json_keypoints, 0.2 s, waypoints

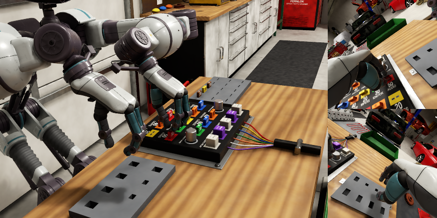R 804 -376 142, 0 0 -100, 99 11 0, 37, tips 22 30 153, 33 87 155, 9 86 154. L 779 -117 76, 5 1 -100, -99 -9 -6, 7, tips 22 -45 153, 35 -72 154, 11 -72 154. Base. Camera 1290 -915 525, -51 76 -39, 84 54 -4
{"right": {"points": [804.4, -376.0, 261.7, 776.3, -379.1, 141.7, 832.6, -372.8, 141.7], "thumb": [21.5, 29.5, 153.1], "index": [33.4, 86.7, 154.5], "middle": [8.9, 86.5, 154.5]}, "left": {"points": [772.5, -118.2, 195.5, 765.7, -118.3, 75.0, 792.4, -115.8, 76.5], "thumb": [22.2, -44.8, 152.5], "index": [35.0, -71.9, 153.8], "middle": [11.3, -72.1, 153.7]}, "base": [0.0, 0.0, 0.000]}

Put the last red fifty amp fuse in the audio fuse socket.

{"right": {"points": [804.1, -375.1, 262.1, 775.7, -378.4, 142.1, 832.6, -372.1, 142.1], "thumb": [21.6, 29.6, 153.3], "index": [33.4, 86.4, 154.5], "middle": [8.8, 86.6, 154.6]}, "left": {"points": [760.2, -66.6, 202.0, 749.2, -67.2, 81.2, 784.0, -63.9, 83.1], "thumb": [22.1, -40.3, 153.1], "index": [34.6, -76.9, 154.2], "middle": [10.8, -76.4, 154.2]}, "base": [-0.1, 0.2, 0.000]}
